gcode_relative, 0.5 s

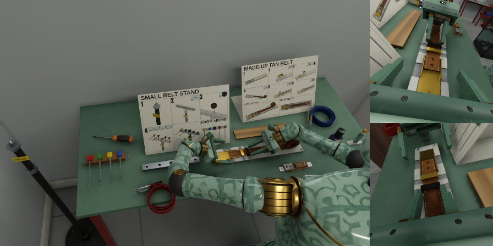R 455 185 30, -19 82 -54, 97 23 0, 35. L 430 314 41, 19 -89 -42, -98 -21 0, 110. Base. Camera -306 518 1188, 62 0 -79, 3 -100 3

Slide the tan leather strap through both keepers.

T1 G91 G1 X-0.1 Y1.5 Z-1.2 A-1.1 B-0.5 C-0.1 S1.4
